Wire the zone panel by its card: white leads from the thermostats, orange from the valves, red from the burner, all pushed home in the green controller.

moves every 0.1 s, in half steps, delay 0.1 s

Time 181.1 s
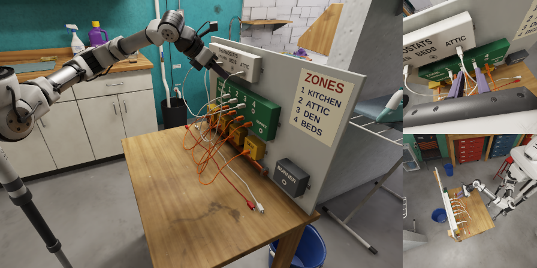C532 R519552431572566519524501403026e399545452

R496572420499542504500
R504574421501542504500
R511576423501542504500
R515576426499540504500
R517576428499540504500
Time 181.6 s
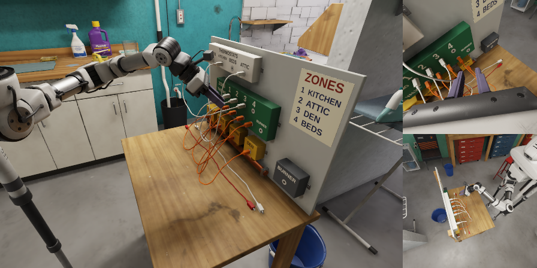C532 R520571411572569492487502401026e402558452

R520576429501540504500
R521576428501540504500
R522576430501540504500
R523576432501542502500
R525576433501542502500
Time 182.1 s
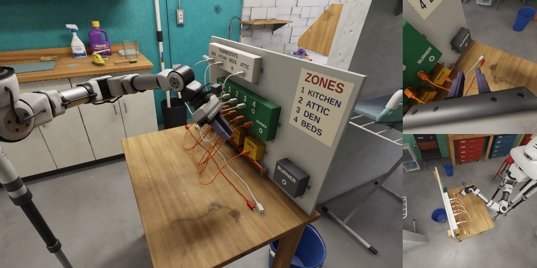C532 R525591392563571469453502412026e411570448

R526576437501540504500
R529578438501540504500
R531580444501540504500
R536580453501540504500
R539582465501540504500
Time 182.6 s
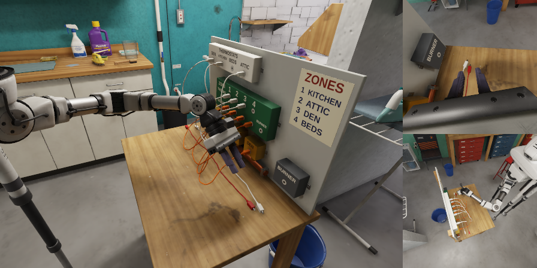C532 R533611376545573449424501435026e426579439

R545582477501540502500
R543572491501532502500
R538554501500518500500
R527532506
R513514507
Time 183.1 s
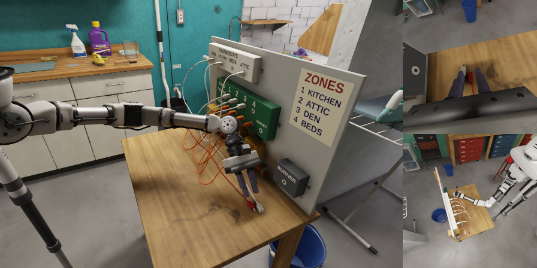C532 R543629373529574439410499457026e439585427

R503504503
hold
hold
hold
R502502508497498499500
R503508518495496497500
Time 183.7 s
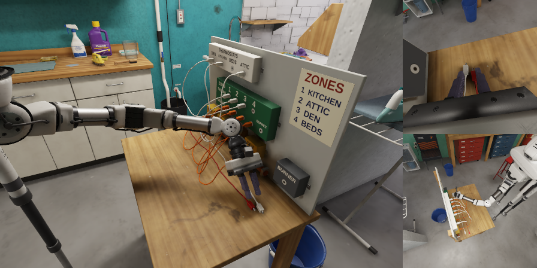C532 R544630374529574439410500456026e439585427

R506516532490496495500
R506520538487494493500
R508530539487492493500
R508534531487494493500
R505534517
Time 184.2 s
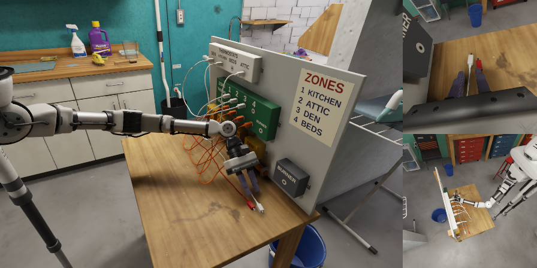C532 R546636382536566434413500452026e435592427

R504526507
R505512503
R499504498
R484500488
R473500475
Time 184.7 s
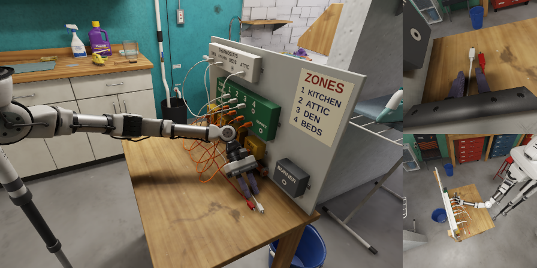C532 R545640382537565433413500451026e435594426

R497500457
R528500443
R539500444
R529504457
R514504477
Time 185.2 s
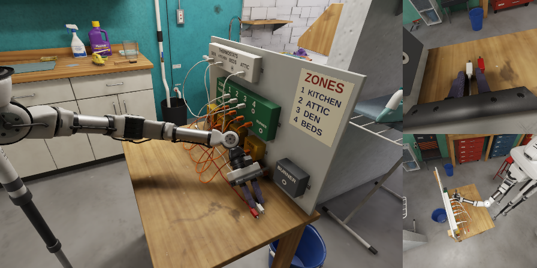C532 R549639371537565433413499451026e440594422

hold
hold
R502506499
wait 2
R502506499502498499474
hold
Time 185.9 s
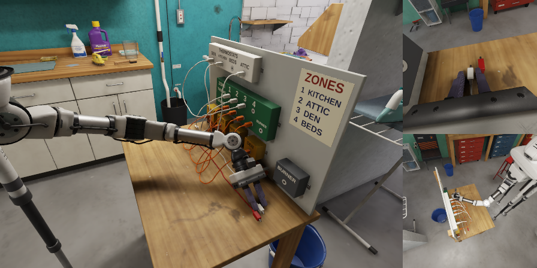C532 R550639370537565433413499451026e440594421

hold
hold
hold
R500502500
R499500498
R498482482
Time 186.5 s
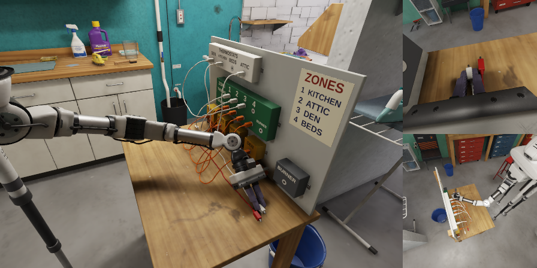C532 R550639369537565434413500451013e440594421

R498458461
R495428432
R493410412
R490404401
R489404399
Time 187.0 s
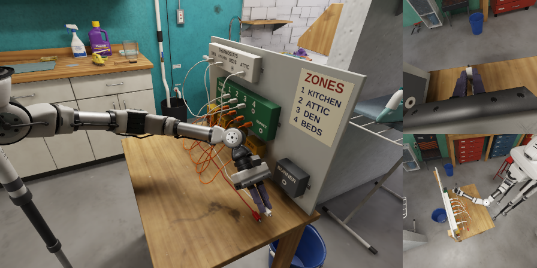C532 R549622352537565434413500451013e444586423

R488404401497490499500e526454496
R487400406497478499500e525444499
R484394417500472500500e525430499
R483384428500472500500e525420494
R479378441500472500500
